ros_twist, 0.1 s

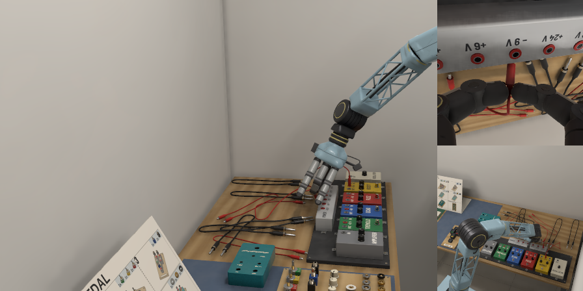R 684 -151 74, 36 30 -88, -15 95 26, 2, tips 0 -14 158, 30 108 170, 0 11 160, -30 100 175. Base. Camera 241 1500 722, 41 -87 -27, -91 -41 -5

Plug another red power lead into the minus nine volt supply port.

twist: {linear: {x: -0.001, y: -0.005, z: -0.003}, angular: {x: -0.16, y: 0.98, z: 0.22}}
gripper: {position: 0.000}
thumb: {thumb_x: 0.000, thumb_y: 0.000, thumb_z: 0.000}
index: {index_x: 0.000, index_y: 0.000, index_z: 0.000}
middle: {middle_x: 0.000, middle_y: 0.000, middle_z: 0.000}
ring: {ring_x: 0.000, ring_y: 0.000, ring_z: 0.000}
cmd_vel: {linear: {x: 0.000, y: 0.000}, angular: {z: 0.00}}
